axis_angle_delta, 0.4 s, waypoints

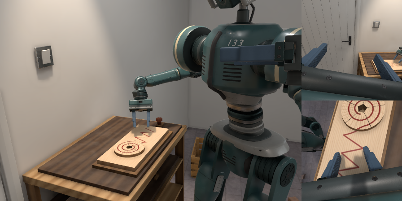R 205 -404 102, 28 50 -82, 87 -48 0, 53. L 388 306 520, 54 -84 -7, -83 -52 -21, 110. Base. Camera 728 614 591, -47 -83 -31, -86 50 -3

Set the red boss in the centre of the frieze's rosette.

right position: -13.3 -8.4 0.0; rotation: 0.08 -0.05 -1.00 25.9
left position: 0.1 0.0 0.0
base: 0.0 0.0 0.0
